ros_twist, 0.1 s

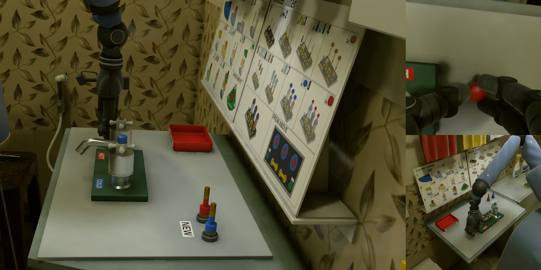R 438 160 54, -3 3 -100, -32 95 4, 7, tips 0 -15 174, 15 14 176, -15 16 176. Camera 816 -1072 510, -9 94 -33, 99 13 10

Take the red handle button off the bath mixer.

twist: {linear: {x: -0.006, y: -0.001, z: -0.050}, angular: {x: -0.02, y: 0.01, z: -0.09}}
gripper: {position: 0.000}
thumb: {thumb_x: 0.000, thumb_y: 0.000, thumb_z: 0.000}
index: {index_x: 0.000, index_y: 0.000, index_z: 0.000}
middle: {middle_x: 0.000, middle_y: 0.000, middle_z: 0.000}
